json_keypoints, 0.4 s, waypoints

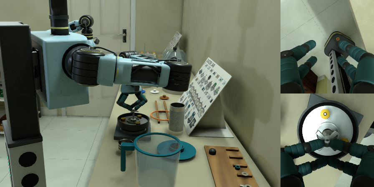R 324 -40 92, 0 -15 -99, -99 17 -2, 9, tips 19 -13 110, 19 13 109, -19 7 108, -19 -6 108. L 289 392 215, 0 0 -100, 47 -88 0, 42, tips 18 29 131, 19 -29 131, -19 -29 131, -19 29 131. Base. Camera -199 -992 521, 48 82 -31, 87 -50 2
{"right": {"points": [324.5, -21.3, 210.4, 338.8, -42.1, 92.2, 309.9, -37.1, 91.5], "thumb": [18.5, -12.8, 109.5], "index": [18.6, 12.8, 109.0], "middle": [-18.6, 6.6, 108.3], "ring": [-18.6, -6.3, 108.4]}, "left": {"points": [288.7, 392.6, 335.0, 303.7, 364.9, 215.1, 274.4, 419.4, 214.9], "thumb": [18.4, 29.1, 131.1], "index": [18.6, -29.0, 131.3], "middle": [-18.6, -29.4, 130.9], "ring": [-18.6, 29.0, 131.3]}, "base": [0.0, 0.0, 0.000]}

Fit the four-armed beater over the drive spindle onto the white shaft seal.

{"right": {"points": [323.8, -19.8, 202.8, 333.8, -41.0, 84.7, 314.1, -37.7, 84.1], "thumb": [18.5, -10.3, 108.1], "index": [18.6, 9.8, 107.0], "middle": [-18.6, 5.0, 107.4], "ring": [-18.6, -4.1, 106.9]}, "left": {"points": [288.6, 392.5, 335.1, 303.8, 364.4, 215.2, 274.2, 419.5, 214.9], "thumb": [18.4, 29.1, 131.2], "index": [18.6, -29.2, 131.5], "middle": [-18.6, -30.0, 131.3]}, "base": [0.1, -0.1, 0.000]}
